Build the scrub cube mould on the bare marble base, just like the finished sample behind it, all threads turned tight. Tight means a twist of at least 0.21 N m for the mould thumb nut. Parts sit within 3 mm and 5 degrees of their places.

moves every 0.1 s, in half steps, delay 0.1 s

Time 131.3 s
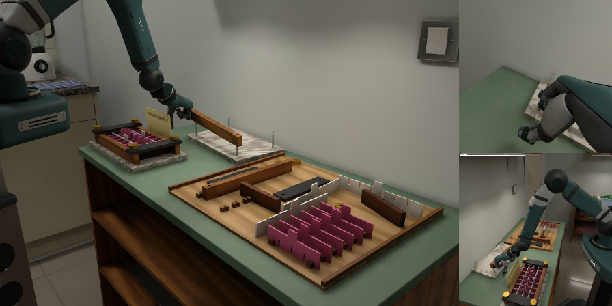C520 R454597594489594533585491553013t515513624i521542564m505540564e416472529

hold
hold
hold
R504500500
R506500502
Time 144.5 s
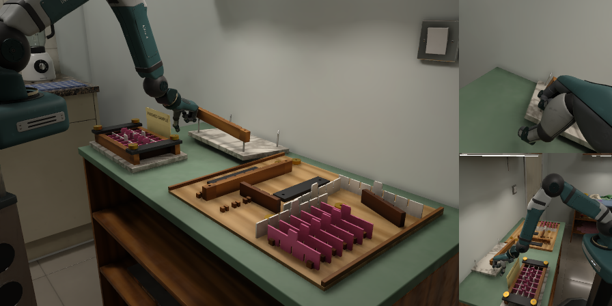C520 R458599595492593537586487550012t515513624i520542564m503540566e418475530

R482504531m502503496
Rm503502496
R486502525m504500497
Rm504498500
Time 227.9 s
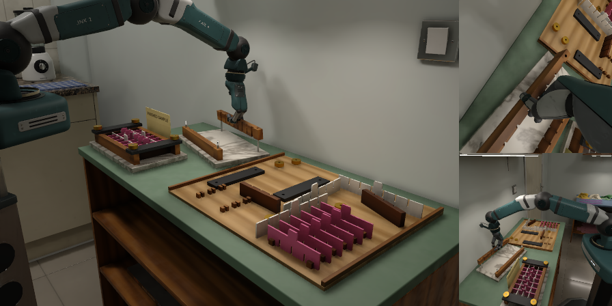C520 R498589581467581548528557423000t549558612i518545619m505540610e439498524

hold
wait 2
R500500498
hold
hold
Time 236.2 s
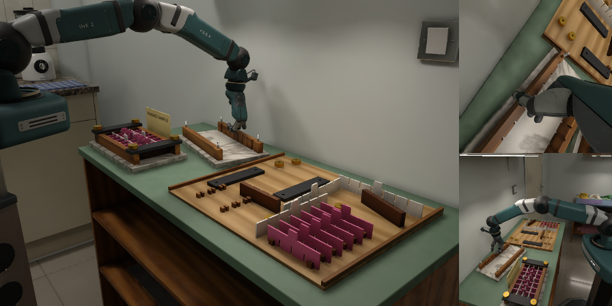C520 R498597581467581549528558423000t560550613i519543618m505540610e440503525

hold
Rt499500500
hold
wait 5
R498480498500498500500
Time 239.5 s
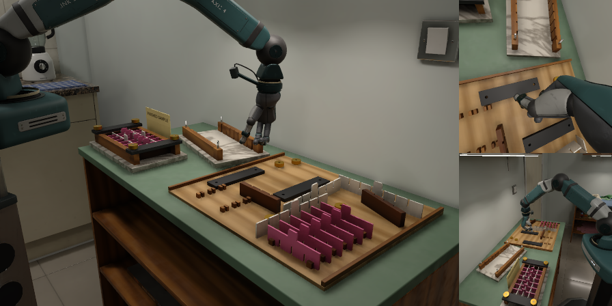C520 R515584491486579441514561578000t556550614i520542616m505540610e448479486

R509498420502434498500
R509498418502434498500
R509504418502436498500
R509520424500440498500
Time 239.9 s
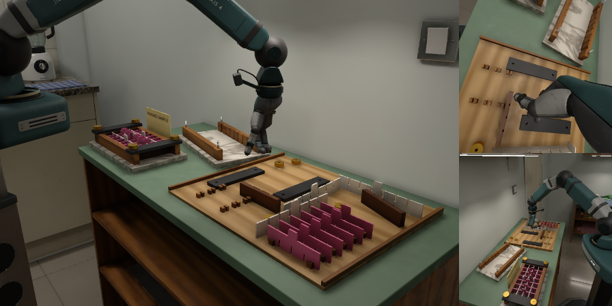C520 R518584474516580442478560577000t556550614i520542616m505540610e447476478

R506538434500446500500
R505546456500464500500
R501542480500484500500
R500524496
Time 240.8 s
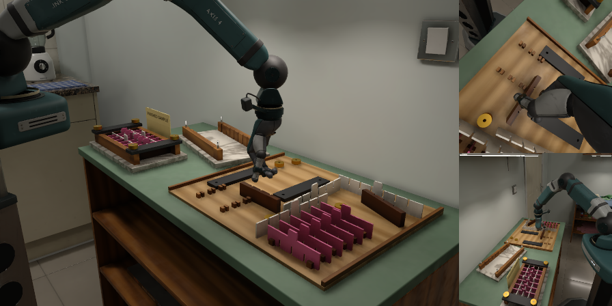C520 R520594464531580449458560568000t556550614i520542616m505540610e450480473

R498544500
R498538500
R496528500500498498500
R496518500
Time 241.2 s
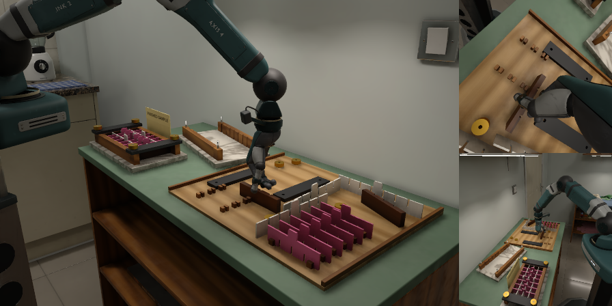C520 R520602465531580449458560568000t556550614i520542616m505540610e452485473

R498510498
hold
R500500500
hold
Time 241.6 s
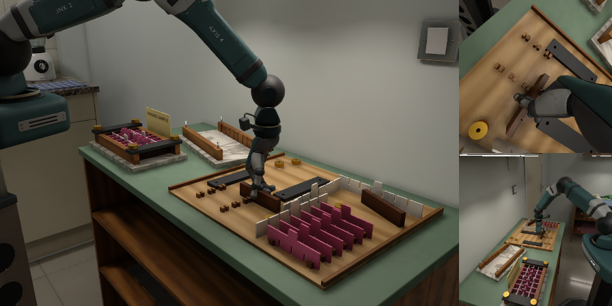C520 R519604464532580449458560568000t556550614i520542616m505540610e452485473

hold
hold
Rt488509499
hold
Rt489507499
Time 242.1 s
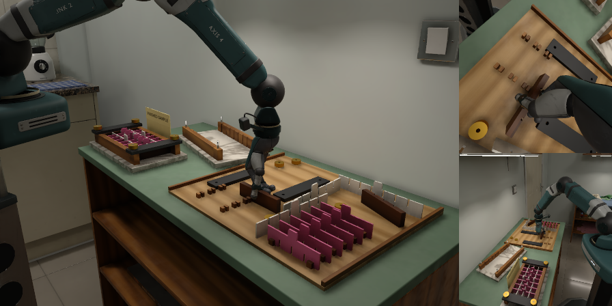C520 R519604464532580449458560568000t548555614i520542616m505540610e452485473

Rt490505499i500499500
Rt490506499
Rt490507498i500498499
Ri500497498
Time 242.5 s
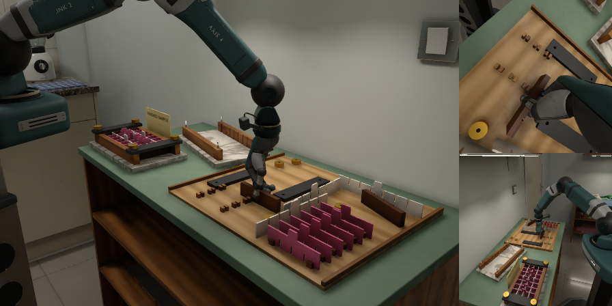C520 R519604464532580449458560568000t545556614i520543617m505540610e452485473

Rt492505499
Rt493505499i500497499
hold
hold
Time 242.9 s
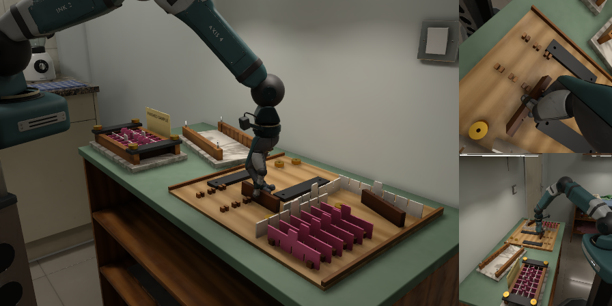C520 R519604464532580449458560568000t544557614i519542617m505540610e452485473

hold
R500492500
R500478500
R500466500
R500458500
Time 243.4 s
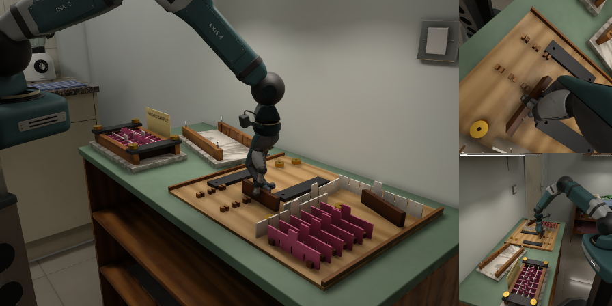C520 R519601464532580449458560568000t544558614i519543617m505540610e451483473

R500458500
R500464500
R500478500
hold
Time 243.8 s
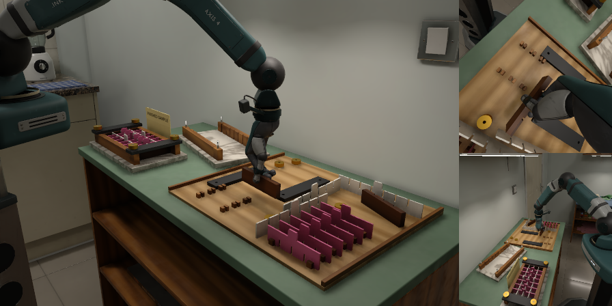C520 R519593464532580449458560568000t544558614i519543617m505540610e449478473

hold
hold
R498482502500502500500
R498460508500504500500
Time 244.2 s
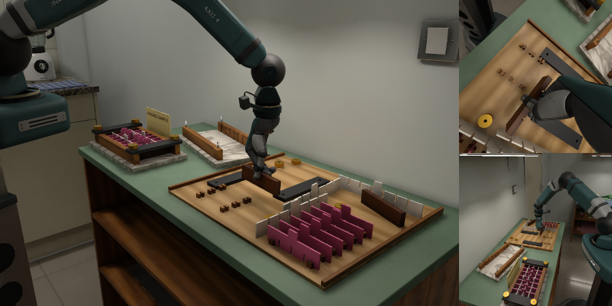C520 R519591465531580449458560568000t544558614i519543617m505540610e448478473

R490446533500512500500
R480444561500522502500
R472462590500534502500
R467484610500542502500
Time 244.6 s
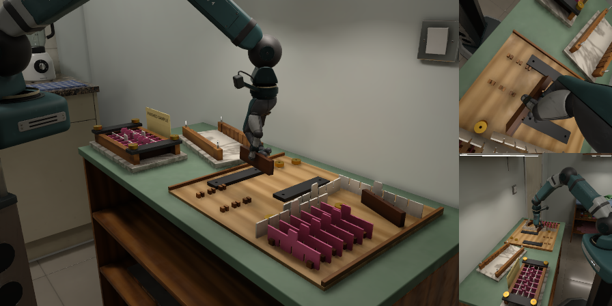C520 R516582473525580445466560572000t544558614i519543617m505540610e445472476

R465498618500546500500
R463502620500546500500
R461502620500546500500
R463500618500546502500
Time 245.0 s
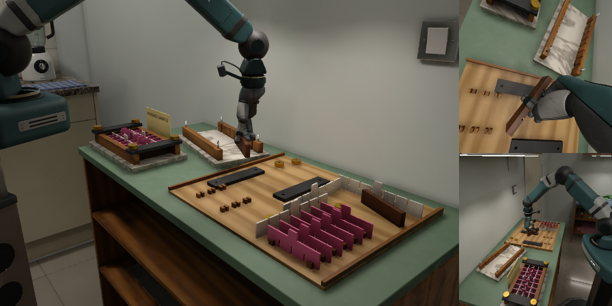C520 R507581501504580440494560580000t544558614i519543617m505540610e441470491

R465500618500546500500
R465502618500546500500
R463502618500546500500
R463502618498546500500
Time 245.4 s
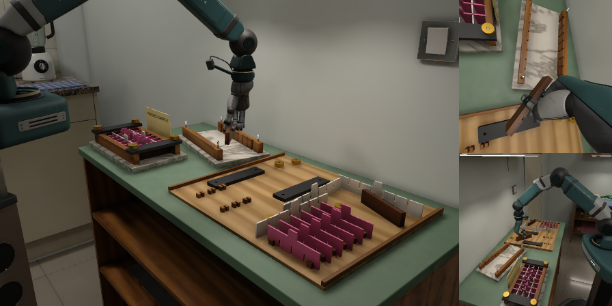C520 R498581526483579442520561577000t544558613i519543617m505540610e438472502

R463500616500544500500
R463500616500546500500
R463500616500546500500
R463500616500546500500
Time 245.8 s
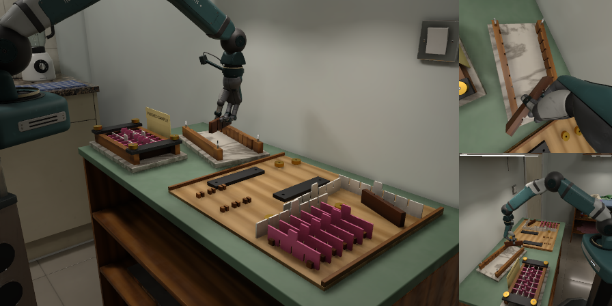C520 R490581550465579449544561566000t544558613i519543617m505540610e435477513

R461500616500546500500
R461500616500546500500
R461500614500546498500
R463504612500544498500
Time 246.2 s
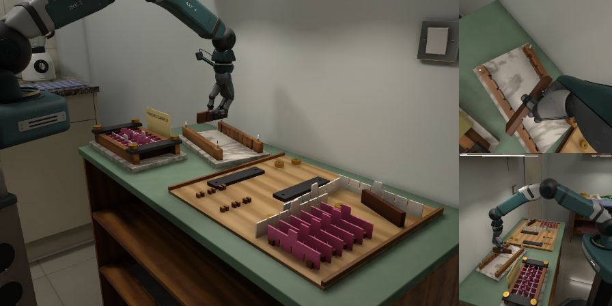C520 R481581575451579463563562547000t544558613i519543617m505540610e432484524

R468522596500540500500
R473540577500532500500
R485546545500518500500
R495540518500508500500
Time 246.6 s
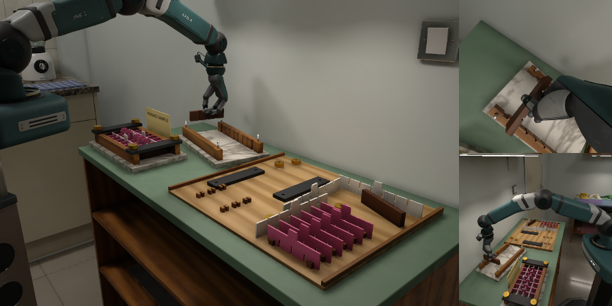C520 R475588592444578474572562532000t544558613i519543617m505540610e430495532

R498524504
R500508500
hold
hold
hold
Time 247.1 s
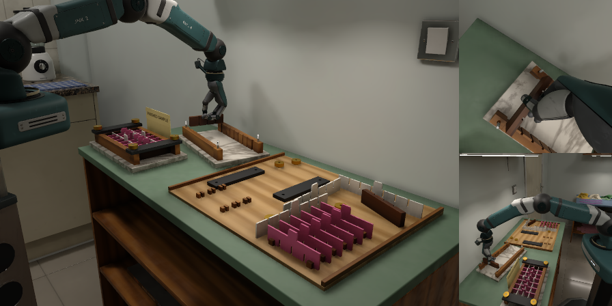C520 R475591592443578475572562531000t544558613i519543617m505540610e430497533

hold
R500504498
R498510498502498500500
R500510498
R500508500500498500500
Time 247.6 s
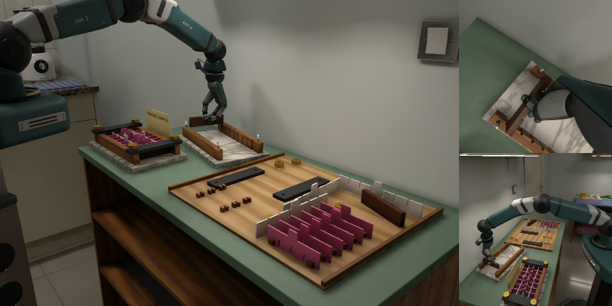C520 R475592592444579474572562532000t544558613i519543617m505540610e430497533

R502506500
R500508500
R500506500
hold
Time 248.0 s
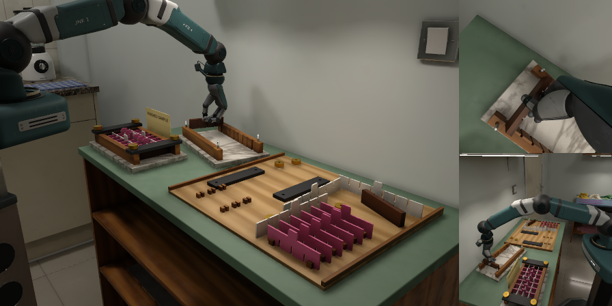C520 R475594592444579474572562532000t544558613i519543617m505540610e430499533

hold
hold
R500502500
R500506500
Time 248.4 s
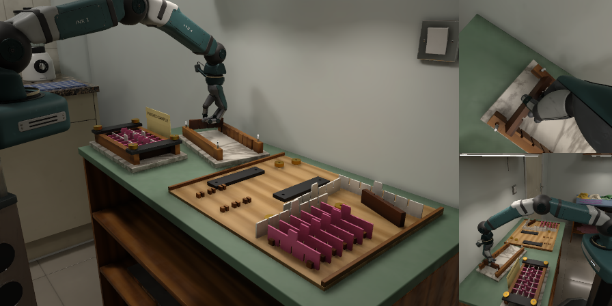C520 R475594592444579474572562532000t544558613i519543617m505540610e430499533

R500510502
R498512502
R498512500
R498512500
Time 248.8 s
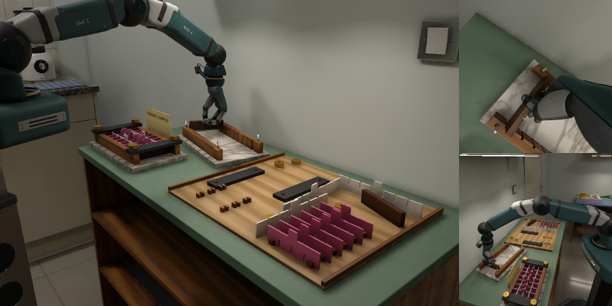C520 R475596592444579474572562532000t544558613i519543617m505540610e430500534

R500512500
R500512500
R498512500
R500512500
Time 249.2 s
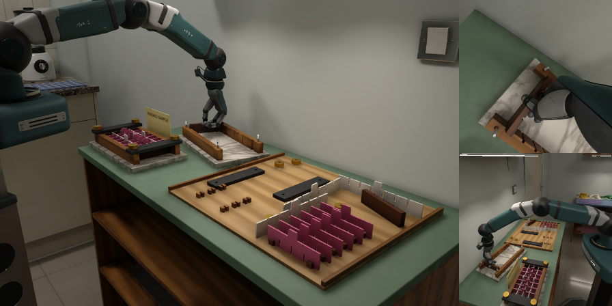C520 R475598592444579474572562532000t544559613i519543617m505540610e431502534

R500512500
R500512500
R500508500
hold
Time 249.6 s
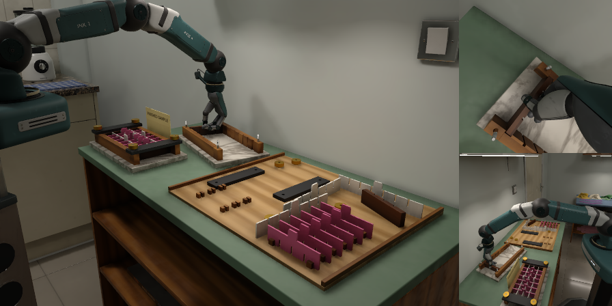C520 R475600592444579474572561532000t544558613i519542617m505540610e431503534

hold
Rt500496502i500499500
Rt513481505i500500501
Rt514472506i500500499
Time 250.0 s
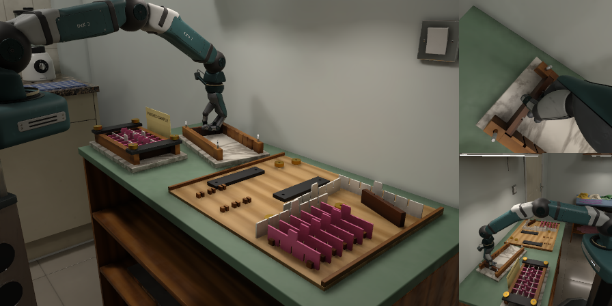C520 R475601592444579474572561532000t545557614i519542617m505540610e431503534

Rt514469504
R498500500t512497496i500501500
Rt510513492
Rt505519493
